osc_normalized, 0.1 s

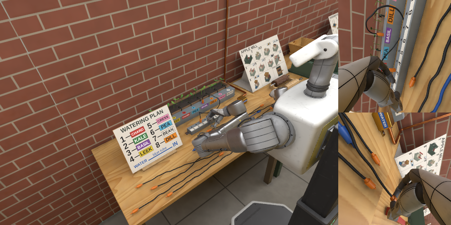R 465 -544 47, -13 -64 -76, 97 -24 3, 2, tips 18 38 121, 19 64 124, 7 49 68, -11 47 60. L 579 19 67, 13 66 -74, -98 20 0, 12, tips 16 -31 122, 18 -71 124, 7 -47 80, -11 -43 72. Base. Camera -228 740 1003, 70 -38 -60, -55 -83 -12

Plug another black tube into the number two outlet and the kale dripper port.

[0.000, 0.000, 0.000, 0.000, 0.000, 0.000, 1.00, 0.000, 0.000, 0.006, 0.000, 0.000, 0.000, 0.000, 0.000, 0.000, 0.000, 0.000, 0.000, 0.005, -0.007, -0.019, 0.003, -0.012, -0.028, 0.78, 0.000, 0.000, 0.000, 0.000, 0.000, 0.000, 0.000, 0.000, 0.000, 0.000, 0.000, 0.000, 0.000, 0.000, 0.000]
